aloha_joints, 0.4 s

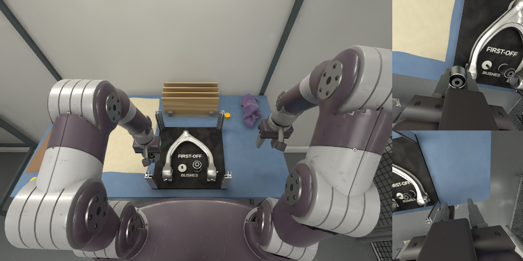R joints 14 10 23 116 0 31 -14, 362 -264 230, -1 0 -100, -1 -100 0, 45. L joints -2 2 61 96 -2 22 3, 355 182 135, 0 1 -100, 0 -100 -1, 36. Torso joints 772. Base. Head 0 56. Camera 13 0 835, 56 0 -83, 0 -100 0
[-0.030, 0.029, 1.056, 1.676, -0.032, 0.380, 0.057, 0.38, 0.243, 0.166, 0.397, 2.033, -0.001, 0.549, -0.237, 0.48, 0.772, 0.000, 0.000, 0.000, 0.000, 0.977]

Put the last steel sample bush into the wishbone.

[-0.296, 0.076, 1.032, 1.635, -0.004, 0.399, 0.297, 0.00, 0.244, 0.167, 0.397, 2.033, 0.001, 0.549, -0.239, 0.48, 0.772, 0.000, 0.000, 0.000, 0.001, 0.977]
